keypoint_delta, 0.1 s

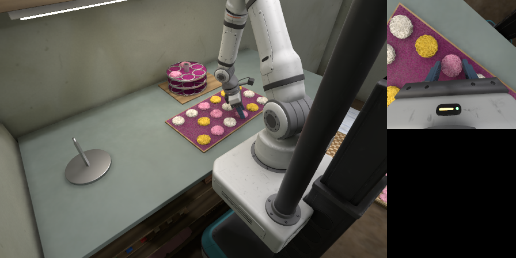R 204 639 824, 42 91 -5, -12 1 -99, 53. Base. Camera 1469, -3 67 74, 100 4 0

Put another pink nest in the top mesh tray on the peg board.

R498478505501500493499500502
